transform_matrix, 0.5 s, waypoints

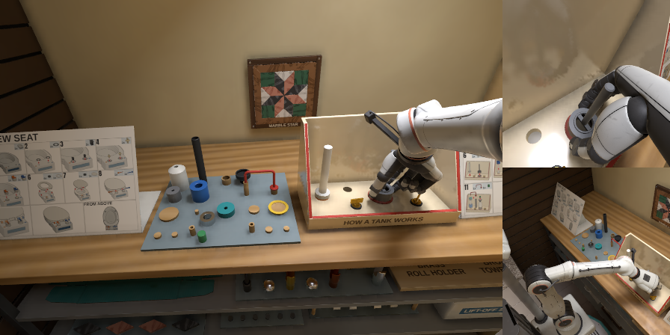R 555 -152 66, 20 24 -95, 50 -86 -11, 55, tips 21 28 177, 34 103 178, 9 105 178, -14 57 94, -31 56 84. Base. Camera -14 215 531, 84 1 -54, -2 -100 -5
matrix: 0.843 0.498 0.204 0.555 0.450 -0.860 0.241 -0.152 0.295 -0.112 -0.949 0.066; gripper: 0.055; thumb: 0.021 0.028 0.177; index: 0.034 0.103 0.178; middle: 0.009 0.105 0.178; ring: -0.014 0.057 0.094; little: -0.031 0.056 0.084
base: 0.000 0.000 0.000

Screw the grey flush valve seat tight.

matrix: 0.918 0.302 0.257 0.555 0.259 -0.947 0.190 -0.150 0.301 -0.108 -0.948 0.066; gripper: 0.038; thumb: 0.022 0.041 0.175; index: 0.033 0.096 0.177; middle: 0.009 0.099 0.176; ring: -0.014 0.057 0.089; little: -0.030 0.057 0.080
